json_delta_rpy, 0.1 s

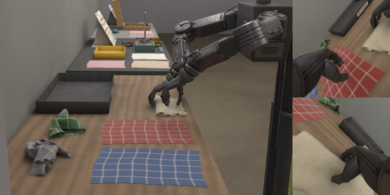R 482 -55 17, 2 0 -100, 100 0 2, 57, tips 12 5 105, 18 74 106, 3 75 105, -11 75 102, -23 74 92. L 449 201 101, 0 0 -100, -96 26 0, 30, tips 13 -18 105, 17 -61 105, 3 -60 105, -11 -61 102, -23 -62 91. Base. Camera 617 1782 570, -4 -96 -27, -100 3 1

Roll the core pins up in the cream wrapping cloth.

{"right": {"position": {"x": -0.2, "y": 0.0, "z": -0.5}, "rotation": {"roll": -0.3, "pitch": 0.0, "yaw": 0.0}, "grip": 0.65, "thumb": {"thumb_x": 0.0, "thumb_y": 2.1, "thumb_z": 0.0}, "index": {"index_x": 0.1, "index_y": -2.7, "index_z": 0.0}, "middle": {"middle_x": 0.0, "middle_y": -2.6, "middle_z": 0.0}, "ring": {"ring_x": 0.5, "ring_y": -2.1, "ring_z": 0.0}, "little": {"little_x": 0.3, "little_y": -2.9, "little_z": 0.6}}, "left": {"grip": 0.36}}
